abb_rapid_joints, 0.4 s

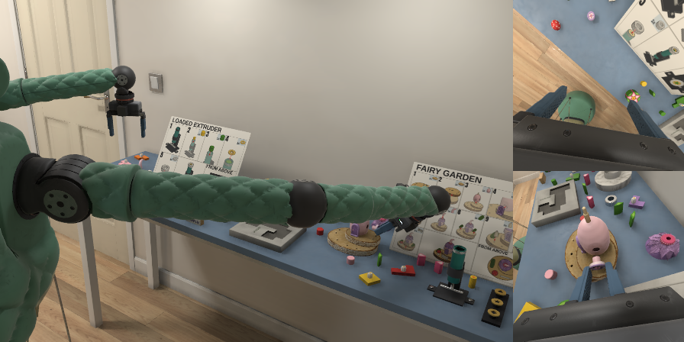R joints 10 89 -27 40 -35 95 68, 476 -1064 75, 37 61 -70, 85 -52 -1, 26. L joints 96 13 -83 89 96 -98 76, 763 -147 272, 0 0 -100, 0 -100 0, 110. Torso joints 578. Base. Camera -906 -750 795, 93 6 -36, 8 -100 2
T_ROB_R: MoveAbsJ [9.8,88.9,-26.9,40.4,-34.8,94.6,68.1], vmax, fine, tool0;
T_ROB_R: g_MoveTo 25.9;
T_ROB_L: MoveAbsJ [96.4,13.4,-83.3,89.0,95.8,-97.9,76.4], vmax, fine, tool0;
T_ROB_L: g_MoveTo 110.0;
Set_torso [578.2];
Set_base [0.0,0.0,0.0];

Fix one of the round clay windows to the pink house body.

T_ROB_R: MoveAbsJ [9.1,88.9,-26.9,41.4,-34.3,93.4,68.4], vmax, fine, tool0;
T_ROB_R: g_MoveTo 23.3;
Set_base [0.1,0.0,0.0];
